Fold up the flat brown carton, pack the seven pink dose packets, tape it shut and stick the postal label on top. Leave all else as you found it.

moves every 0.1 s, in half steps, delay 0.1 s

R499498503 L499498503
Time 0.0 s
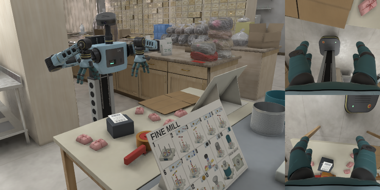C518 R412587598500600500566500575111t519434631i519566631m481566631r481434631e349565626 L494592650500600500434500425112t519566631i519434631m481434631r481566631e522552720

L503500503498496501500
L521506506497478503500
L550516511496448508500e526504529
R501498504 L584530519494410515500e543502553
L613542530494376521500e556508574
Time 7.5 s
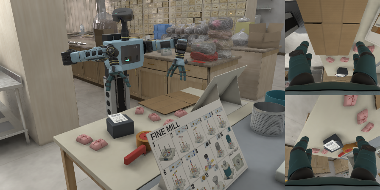C518 R462596581517590459596476488111t519434631i519566631m481566631r481434631e379555620 L557599642481597485562500422112t519566631i519434631m481434631r481566631e575548726

R645464492485500385500e487516511
R661422502478472377500e490516508
R664386519465448381500e503502497
R651364536441432399500
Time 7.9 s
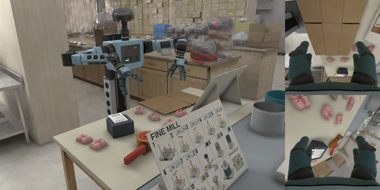C518 R485593579558564449567427484111t519434631i519566631m481566631r481434631e378557620 L557599642481597485562500422112t519566631i519434631m481434631r481566631e575548726

R626364549408422427500
R596388561377422460500e541478472
R569428568351424488500e540478474
R550474574333424511500e542454475
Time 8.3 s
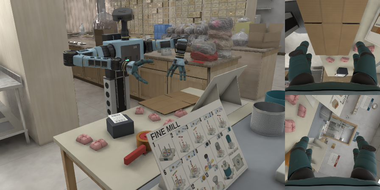C518 R508571583592510462524409534111t519434631i519566631m481566631r481434631e382555617 L557599642481597485562500422112t519566631i519434631m481434631r481566631e575548726

R532526584323418527500e562392477
R518568599330410539500e606314488
R502592620355398546500e640278509
R481590628397398553500e657288536
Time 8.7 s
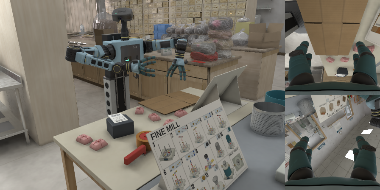C518 R516569595600498497502467594111t519434631i519566631m481566631r481434631e391544613 L557598642481597485562500422112t519566631i519434631m481434631r481566631e575548726

R471576628431404559500e664324557
R460572614448416566500e643370564
R448574585452428573500e593422547
R436572549450444578500e548460530
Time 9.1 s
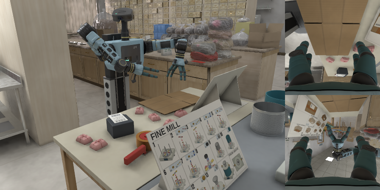C518 R512584615584537540454508589111t519434631i519566631m481566631r481434631e414513619 L557599642481597485562500422112t519566631i519434631m481434631r481566631e575548726

R428566511448458578500e514478518
R424554479445472577500
R425538457443482576500
R428522448440488581500
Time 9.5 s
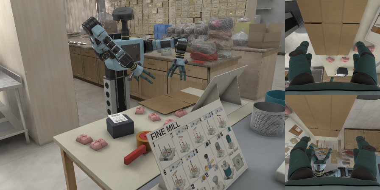C518 R501596619553573543432507573111t519434631i519566631m481566631r481434631e419506623 L557598642481597485562500421112t519566631i519434631m481434631r481566631e575547726

R436504441437492590500
R445488442438494600500
R457476447443496609500
R469468458452500615500
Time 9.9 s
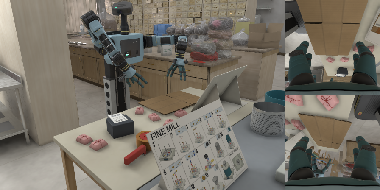C518 R488600609550583523435519573111t519434631i519566631m481566631r481434631e418496623 L557598642481597485562500421112t519566631i519434631m481434631r481566631e575541726

R484464470460502616500e470502480 Le496570499
R496466482471502617500e492520463
R508468493481500614500e493538465
Re489550468
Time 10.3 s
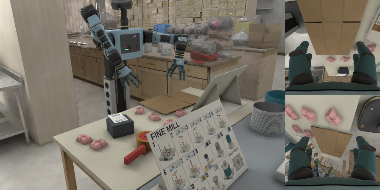C518 R481600602547588505438528573111t519434631i519566631m481566631r481434631e418488622 L556598641481597485561500421112t519566631i519434631m481434631r481566631e574545726

Re486554471
Re486554471
Re486556469
Re486556469
